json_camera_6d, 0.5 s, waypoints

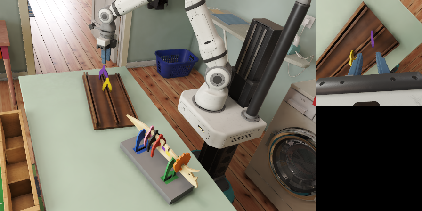R -258 -227 1316, -16 80 58, 36 -50 79, 30. Camera 770, 16 -80 -58
{"arm": {"position": [-0.258, -0.227, 1.316], "rotation": [-0.922, -0.328, 0.208, 0.356, -0.499, 0.790], "gripper": 0.030}}

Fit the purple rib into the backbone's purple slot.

{"arm": {"position": [-0.270, -0.223, 1.340], "rotation": [-0.913, -0.344, 0.218, 0.373, -0.493, 0.786], "gripper": 0.030}}
